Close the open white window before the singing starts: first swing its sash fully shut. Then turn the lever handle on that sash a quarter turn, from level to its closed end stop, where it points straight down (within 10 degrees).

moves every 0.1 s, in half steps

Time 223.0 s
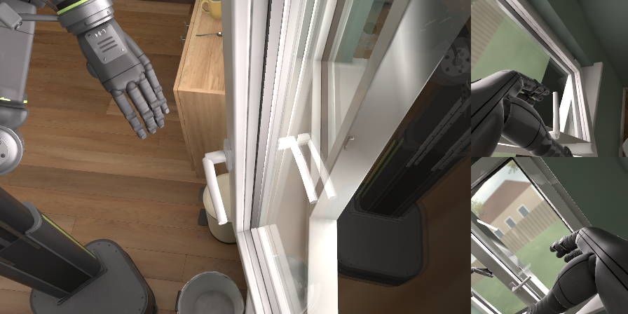C561 R385602235548510587588492453080t513490603i518589604m503590605r489590602l476588586e308667202 L462605330500600500439500579080t513510603i518411604m503411605r489410602l476412586e409600398

R496498502 L496498502
Lt506497501i500497499m500499500
Lt531478501i501492497m500492499r500497499
Lt548452489i503479488m500481496r499489496l498496498
R498500500 Lt542431472i504474481m500470487r497477488l495492494
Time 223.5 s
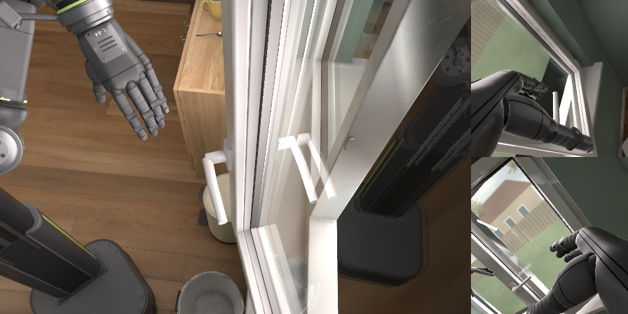C561 R385602235548510587588492453080t513490603i518589604m503590605r489590602l476588586e308667202 L462605330500600500439500579076t543490604i519402600m503401604r489406601l476411585e409600398

Lt509426461i504478481m500472483r496475483l492487488
Lt488448469i502488488m500485490l492488488
Lm500492493r498490491
Lt489491496m501496496
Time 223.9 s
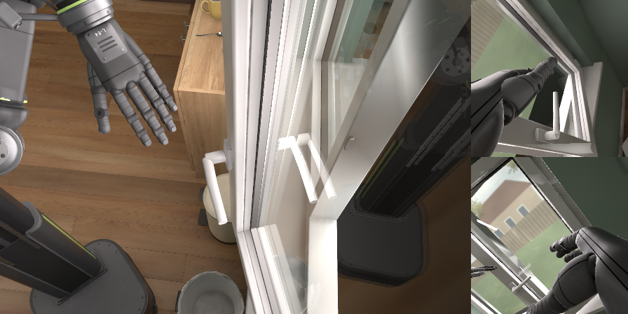C561 R385602235548510587588492453080t513490603i518589604m503590605r489590602l476588586e308667202 L462605330500600500439500579026t553417565i522383585m503374589r485380584l468400576e409600398

Lt494496499r500498498
L501508492500498496500t495498500i500497496m500498498r500499499
L507520475499492488500r500499498
L515534456498488480500t499499499r500499498e502500500
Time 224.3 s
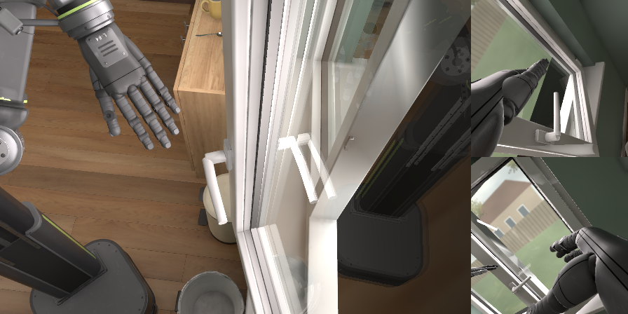C561 R385602235548510587588492453080t513490603i518589604m503590605r489590602l476588586e308667202 L463606328502600500438502578024t546413564i522382585m504371586r485378582l467399575e409600398

L522546443497484474500r500499498e518508500
L531554432496484468500r500499499e538514498
L536562426494484464500r500498498e553518492
L542564423494484460500r500498497e559516485
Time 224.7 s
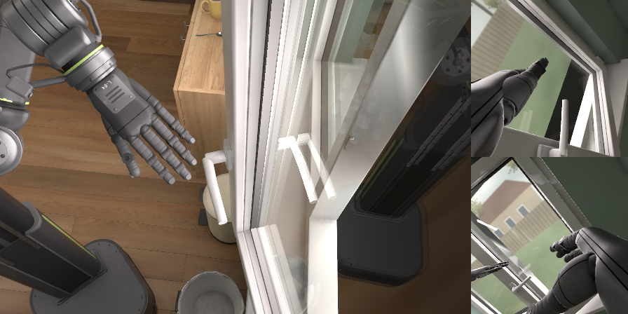C561 R385602235548510587588492453080t513490603i518589604m503590605r489590602l476588586e308667203 L469615317520598500431514571024t547413563i522382584m503371586r485379583l467399574e414601397

L544564425493484458500e547500475
L546564428493486457500e547494467
L545564433491490457500r500499499e554498464
L546562441491494455500r500498498e562508463
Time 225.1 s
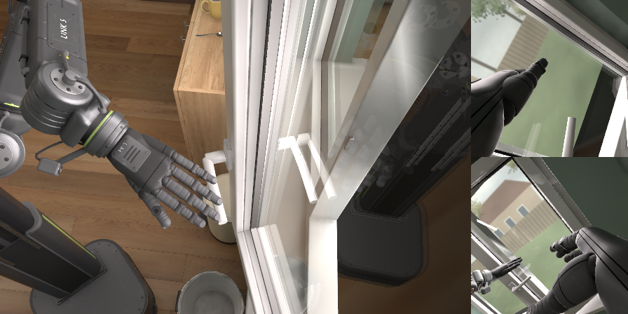C561 R385602235548510587588492453080t513490603i518589604m503590605r489590602l476588586e308667202 L479627304544590500431534564024t547413563i522382584m503371586r485380584l467399574e423601392

L547562448489496455500r500498497
L548560460489496457500
L547560471487498457500
L544556481487500459500l500498498
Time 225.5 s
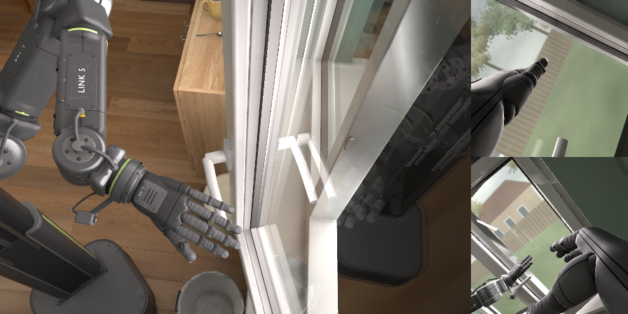C561 R385602235548510587588492453080t513490603i518589604m503590605r489590602l476588586e308667202 L489637296565576497440554560024t547413563i522382584m503371586r486380584l467399574e435605386

L537550492488502461500
L530540501488502467500r499498497
L521530504491502475500l499498498
L511518505494500483500
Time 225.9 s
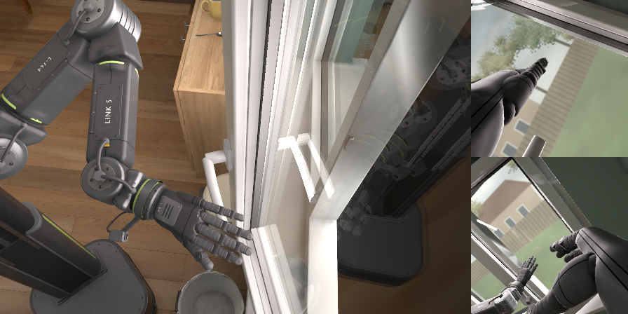C561 R385602235548510587588492453080t513490603i518589604m503590605r489590602l476588586e308667202 L496645295579560491454569556024t547413563i522382584m503371586r485380585l467397572e443617386

Lr500498497l499499498
L498502502l500499498
hold
Ll500499499
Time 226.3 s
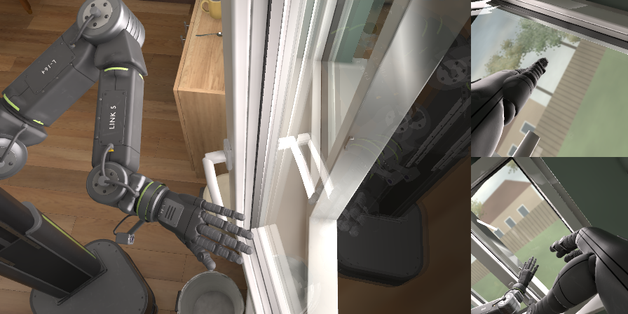C561 R385602235548510587588492453080t513490603i518589604m503590605r489590602l476588586e308667202 L497646295582557491456571555024t547413563i522382584m503371586r485381585l467397572e445619386

hold
hold
Ll500499498
L494496503
hold
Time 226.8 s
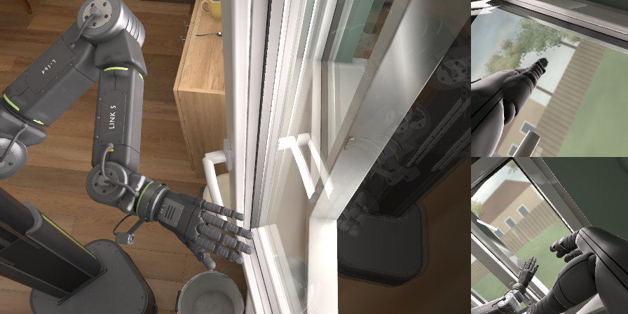C561 R385602235548510587588492453080t513490603i518589604m503590605r489590602l476588586e308667202 L497646295582557491456571555024t547413563i522382584m503371586r485381585l467397572e444619386

Ll500499499
L496498502
hold
Ll499499498
L498502502
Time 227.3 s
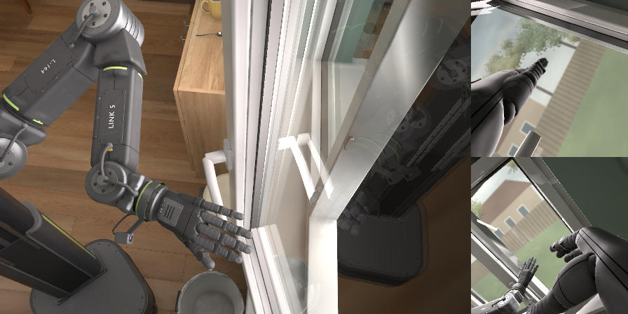C561 R385602235548510587588492453080t513490603i518589604m503590605r489590602l476588586e308667202 L496645295582557491456571555024t547413563i522381584m503371586r485381585l467396571e444619386

L506516503
L517532506500502500500l500499499
L531540509l500499499e510516497
L542536511e508514497
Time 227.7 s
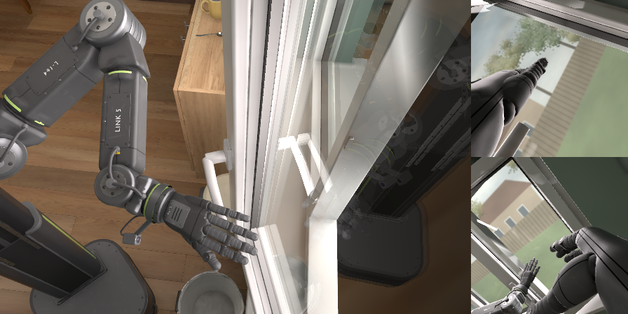C561 R385602235548510587588492453080t513490603i518589604m503590605r489590602l476588586e308667202 L499650296582557491457571555024t547413563i522381584m503371586r485381585l466397572e445621386

L552522514498502496500l500499498e506512499
L558508516497506492500
L568498516495510489500
L584498517492512487500l500499499
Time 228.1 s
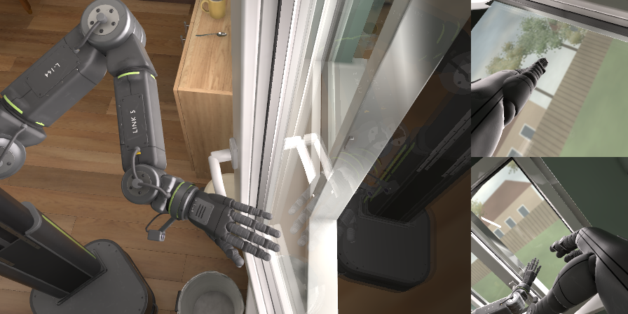C561 R384602234548509587588492453080t513490603i518589604m503590605r489590602l476588586e308667202 L509652298584554488461573556024t547413563i522381584m503371586r485381585l467397572e446622387

L600498515490514483500l500499499
R506500503 L608498512488516483500
L602500509488516483500l500499498
L589500502488514485500
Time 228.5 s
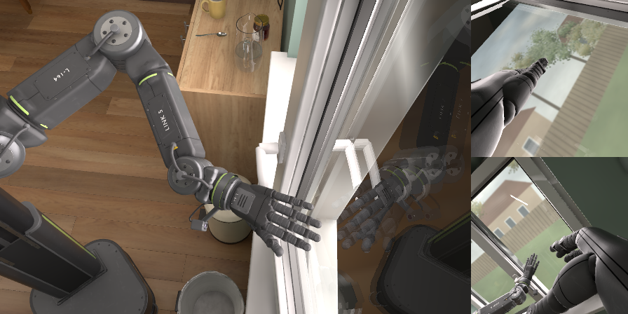C561 R385602235548510587588492453080t513490603i518589604m503590605r489590602l476588586e308667203 L527650300587545477473580554024t547413563i522381584m503371586r485381585l467396571e448631387

L572500500488512487500
R496498502 L558496497489510489500l500499499
L542494497493508491500
L530494499495504494500
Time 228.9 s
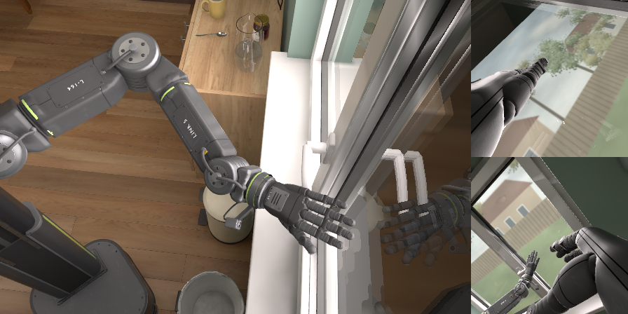C561 R385602235548510587588492453080t513490603i518589604m503590605r489590602l476588586e308667202 L539651299587538469482584551024t547413563i522381584m503371586r485380585l467396571e452641384

L518496500l499499498
L512500499
hold
Ll500499499
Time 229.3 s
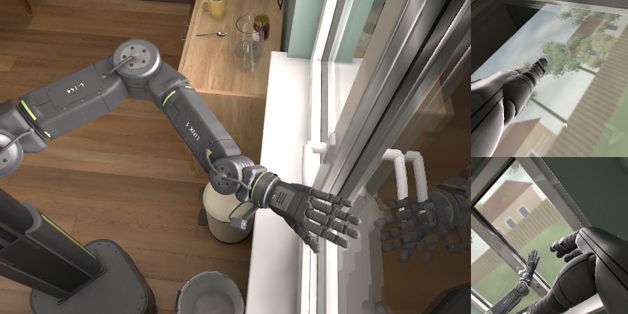C561 R384602235548510587588492453080t513490603i518589604m503590605r489590602l476588586e308667202 L541650299588536469483585551024t547413563i522381584m503371586r485380585l466397572e453644383

Ll500499499
L506506501
L506516503508500499500l500499498
L507528505518500498500
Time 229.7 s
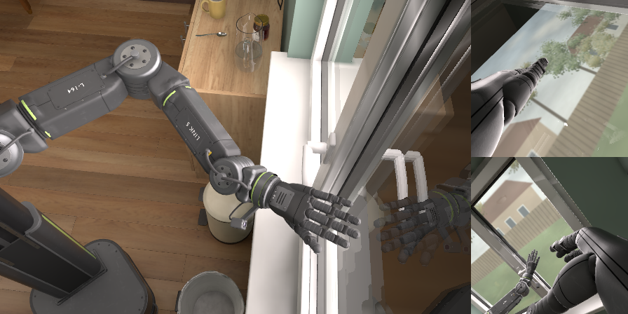C561 R384602235548509587588492453080t513490603i518589604m503590605r489590602l476588586e308667203 L541650299588536470483584552024t547413563i522381584m503371586r485380585l466396571e453644383

L509542509528500497500i500499499
R504500504 L510556513534500496500l500499499
L514568519538500494500l500499499
L521574524542500493500i500499499
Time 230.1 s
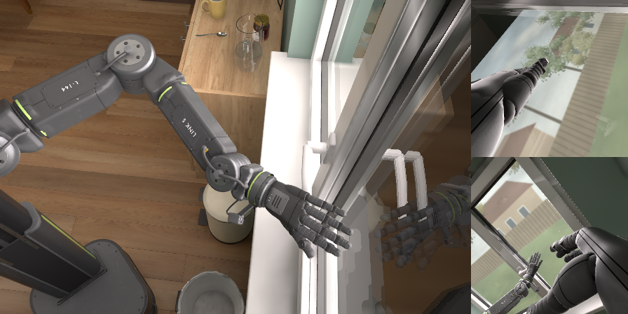C561 R382602234548509587588492453080t513490603i518589604m503590605r489590602l476588586e308667203 L539655301590539479484572568025t547413563i522380583m503371586r485380585l467396571e452641384

L527576529542500493500i501499499l500499498
L534578532543500493500
L533574539542502493500i500499499
R519500504 L531570543541502491500r500498497l500499499
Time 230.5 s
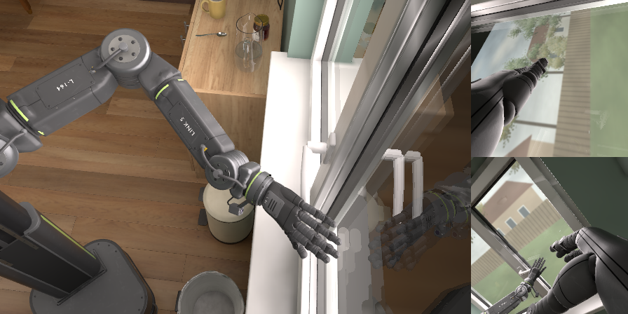C561 R382602234548509587588492453080t513490603i518589604m503590605r489590602l476588586e309667202 L539664306592538491488552585025t547413563i523379582m503371586r485380584l467397572e451638385

L531564547539502492500
L530558549537504492500r500498496
L528552549536504494500l499499499
L526546551534504494500r499498496
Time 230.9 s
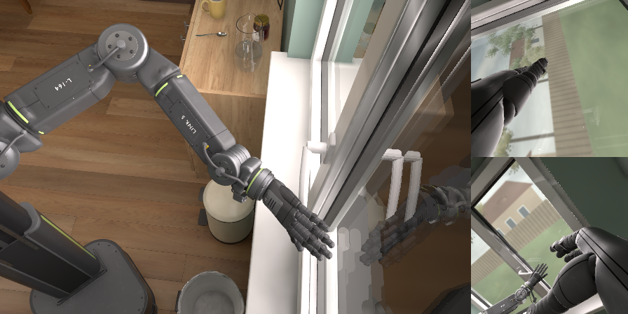C561 R383602234548509587588492453080t513490603i518589604m503590605r489590602l476588586e309667202 L540671313594533499491529595025t547413563i522379581m503371586r486379584l467396571e450634385

L526542551530504495500r499498495
L526538553527506493500e496492502
L526534553525506493500r500499496e496492502
L528532555524506495500r500501499l501501501
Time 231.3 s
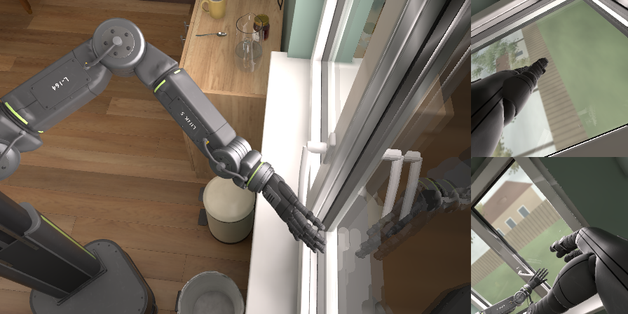C561 R382602233548509587588492453080t513490603i518589604m503590605r489590602l476588586e309667202 L541675319596528503494510599025t547413563i522379581m503371586r485377578l466395570e449630385

L530530555522506496500r500501499
L529528559522504496500r500501500l501500500
L529524561522504498500r500500501l500501501
L529520561522504498500
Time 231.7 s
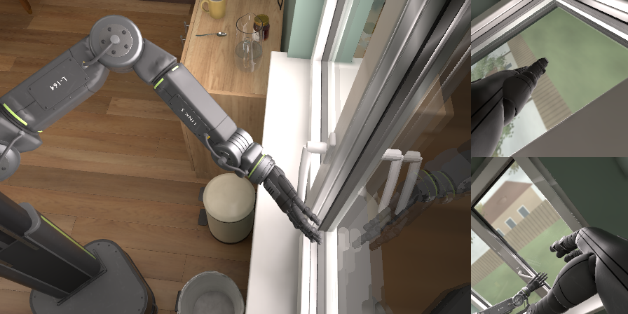C561 R383602233548509587588492453080t513490603i518589604m503590605r489590602l476588586e309667202 L542677326597522506496493600025t547413563i522379581m503371586r485377577l466396570e448628386

L529514561522504498500r500501503
L529512559520504498500l501501501
L527508559520504500500r500502503
L527504559520502500500r500502503
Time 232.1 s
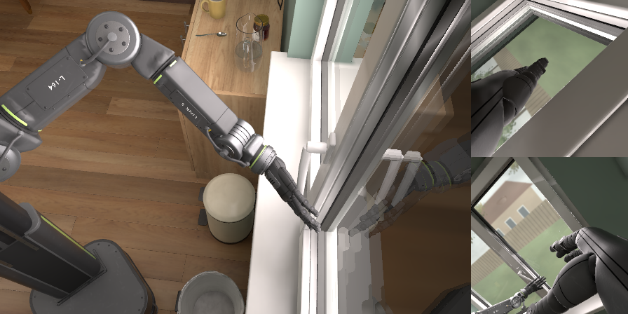C561 R383602233548509587588492453080t513490603i518589604m503590605r489590602l476588586e308666202 L544679334598517508496476597025t547413563i522379581m503371586r485377578l467397571e447625386

L526500555518502502500r500502503l500501501
L526498551516502502500r500502504l500502502
L525496545514500502500
L523496540513500505500
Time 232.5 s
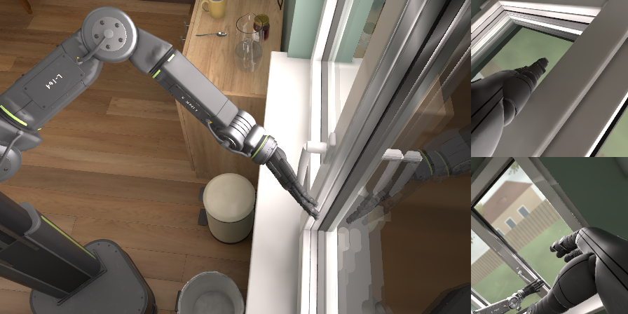C561 R383602233548509587588492453080t513490603i518589604m503590605r489590602l476588586e308666202 L545678341599513510496461592025t547413563i522379581m503371586r486378580l467398572e446621385

L521496530r499502504l500502502
hold
Ll500501501
Lr499502502
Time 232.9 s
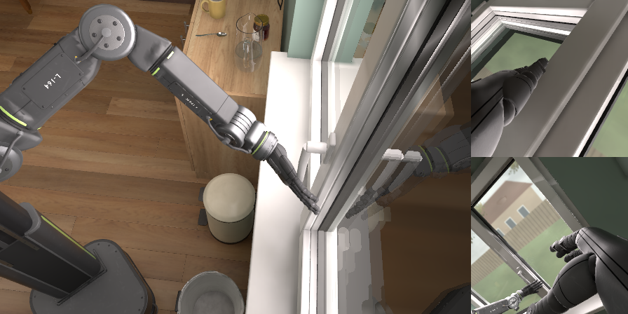C561 R383602233548509587588492453080t513490603i518589604m503590605r489590602l476588586e308666202 L545678343599512511496456590025t547413563i522379581m503371586r486378582l467399573e446619384

hold
R510498513 L517498508l499500500
L505502491479500508500r499502502
L487504471469500510500l499499500
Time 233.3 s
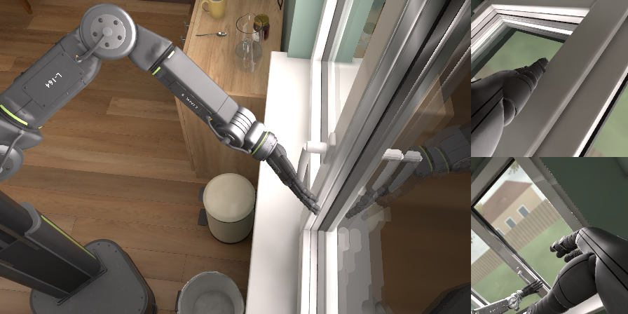C561 R384602234548509587588492453080t513490603i518589604m503590605r489590602l476588586e308666202 L545678342599513511495460592025t547413563i522379581m503371586r485379583l466399573e446619385

L460504462467502510500l500499500e490486503
R500500504 L431500463475502507500l500499499
R491500493 L403494465486502504500r500499499
R485500490 L388490470490500503500r501498498
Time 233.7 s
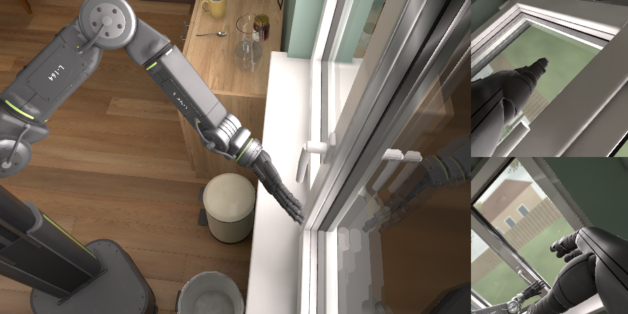C561 R386602235548510587588492453080t513490603i518589604m503590605r489590602l476588586e308667203 L534679336598518507497473596025t547413563i522379581m503371586r484380583l466397572e444614385

L387492480
L401496493494500501500e471456495
L426500502496500500500
L448500506
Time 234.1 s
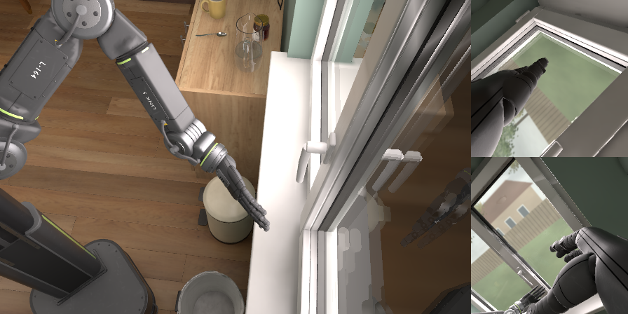C561 R384602235548510587588492453080t513490603i518589604m503590605r489590602l476588586e308667202 L517679334598518507498476597025t547413563i522379581m503371586r485378582l466397572e438606384

R502500504 L470500505
L484498502
hold
hold
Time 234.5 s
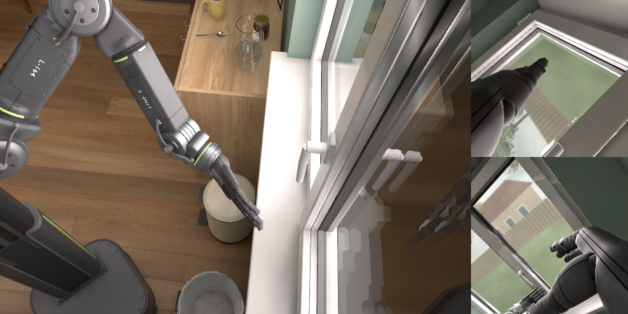C561 R385602235548510587588492453080t513490603i518589604m503590605r489590602l476588586e308667202 L515679334598519507498476597025t547413563i522379581m503371586r485378582l466397572e437604384

hold
hold
hold
hold
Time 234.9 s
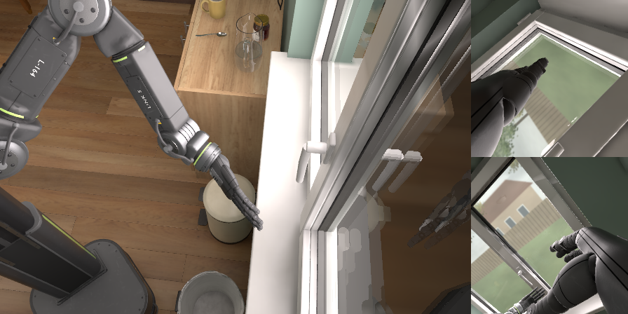C561 R385602235548510587588492453080t513490603i518589604m503590605r489590602l476588586e308667202 L515679334598519507498476597025t547413563i522379581m503371586r485378582l466397572e437604384

hold
hold
hold
hold
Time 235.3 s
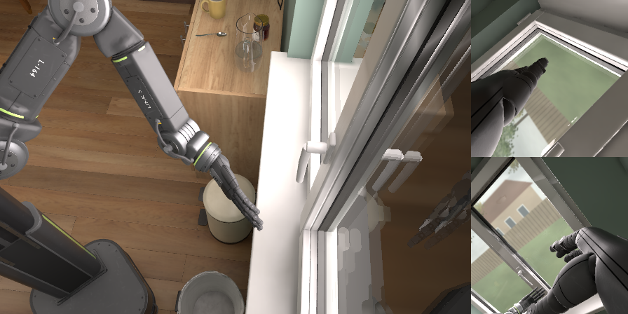C561 R385602235548510587588492453080t513490603i518589604m503590605r489590602l476588586e308667202 L515679334598519507498476597025t547413563i522379581m503371586r485378582l466397572e437604384

hold
hold
hold
hold
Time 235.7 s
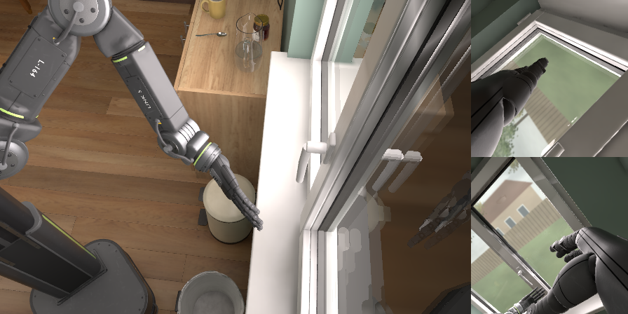C561 R385602235548510587588492453080t513490603i518589604m503590605r489590602l476588586e308667202 L515679334598519507498476597025t547413563i522379581m503371586r485378582l466397572e437604384

done
